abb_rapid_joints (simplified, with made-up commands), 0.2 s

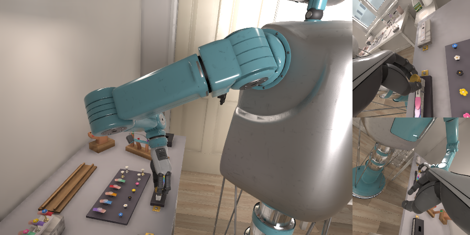R joints 64 41 -53 91 104 -97 -73, 423 -186 265, 0 0 -100, -51 86 0, 10, tips 15 29 124, 15 65 125, 6 43 74. L joints 58 47 -91 101 87 -94 -134, 271 261 57, 0 -1 -100, 98 -18 0, 17, tips 18 -30 124, 25 -63 126, 6 -62 125. Torso joints 401. Base. Camera -216 610 532, 73 -59 -35, -61 -79 7
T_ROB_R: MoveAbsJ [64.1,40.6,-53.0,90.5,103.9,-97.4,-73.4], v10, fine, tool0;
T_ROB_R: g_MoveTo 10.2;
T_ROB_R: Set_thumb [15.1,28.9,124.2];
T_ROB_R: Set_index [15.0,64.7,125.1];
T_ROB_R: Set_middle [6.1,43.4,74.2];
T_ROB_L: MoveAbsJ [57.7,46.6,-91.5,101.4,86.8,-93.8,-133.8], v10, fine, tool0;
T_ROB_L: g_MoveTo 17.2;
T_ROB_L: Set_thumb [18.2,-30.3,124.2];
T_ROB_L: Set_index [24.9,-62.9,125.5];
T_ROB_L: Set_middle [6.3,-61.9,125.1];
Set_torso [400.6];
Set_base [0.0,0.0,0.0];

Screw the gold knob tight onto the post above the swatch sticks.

T_ROB_R: Set_thumb [14.6,28.8,124.3];
T_ROB_R: Set_index [14.6,65.3,125.2];
T_ROB_R: Set_middle [6.1,43.4,73.5];
T_ROB_L: MoveAbsJ [58.1,45.9,-92.4,102.3,85.0,-94.9,-135.3], v20, fine, tool0;
T_ROB_L: g_MoveTo 2.5;
T_ROB_L: Set_thumb [12.2,-57.3,113.2];
T_ROB_L: Set_index [21.4,-47.7,120.4];
T_ROB_L: Set_middle [6.0,-50.9,120.5];
Set_base [0.0,-0.1,0.0];
